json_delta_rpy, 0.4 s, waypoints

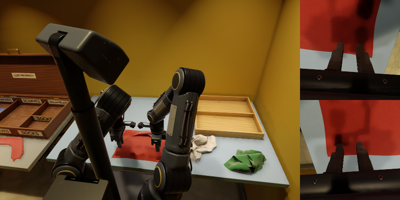R 349 -105 837, 0 0 -100, 100 -1 0, 22. L 352 107 837, 0 0 -100, -100 1 0, 22. Base. Camera -358 -233 1634, 81 17 -56, 16 -98 -7

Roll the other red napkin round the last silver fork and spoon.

{"right": {"position": {"x": -34.1, "y": 3.4, "z": -13.7}, "rotation": {"roll": 0.1, "pitch": 0.1, "yaw": 0.0}}, "left": {"position": {"x": -32.7, "y": -1.1, "z": -13.5}, "rotation": {"roll": 0.0, "pitch": 0.1, "yaw": 0.0}}}
